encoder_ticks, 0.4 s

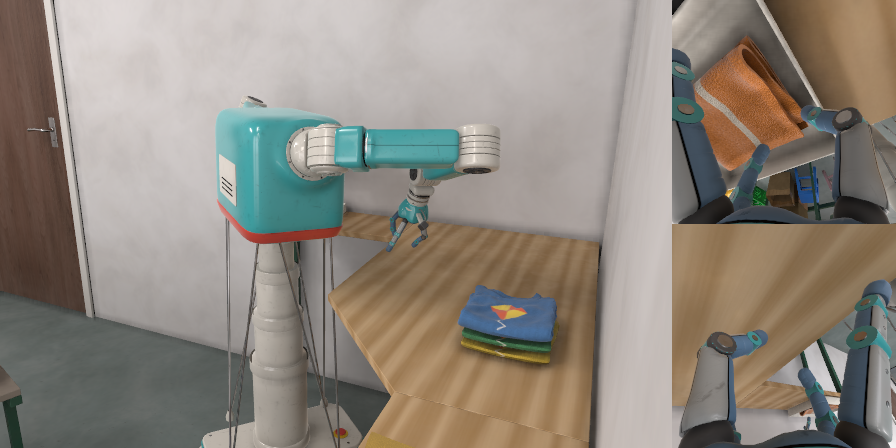R joints 83 57 -92 125 86 -49 -38, 344 -110 94, -4 36 -93, -52 79 33, 48, tips 0 -31 123, 90 0 114, 0 31 123, -96 0 109. L joints 32 96 -50 120 -96 72 0, 322 471 77, -5 7 -100, 80 -59 -8, 49, tips 0 31 123, 96 0 108, 0 -31 123, -96 0 108. Torso joints 428. Base. Camera -415 -1393 564, 38 88 -28, 92 -39 0
2989,2691,1000,3468,3026,1486,1616,48,0,-31,123,90,0,114,0,31,123,-96,0,109,2417,3142,1474,3414,960,2873,2045,49,0,31,123,96,0,108,0,-31,123,-96,0,108,428,0,0,2048

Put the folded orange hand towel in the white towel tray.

2989,2691,1000,3468,3026,1486,1616,48,0,-31,123,93,0,111,0,30,123,-96,0,109,2413,3151,1476,3419,951,2856,1865,53,0,33,123,96,0,108,0,-32,123,-96,0,108,428,0,0,2048
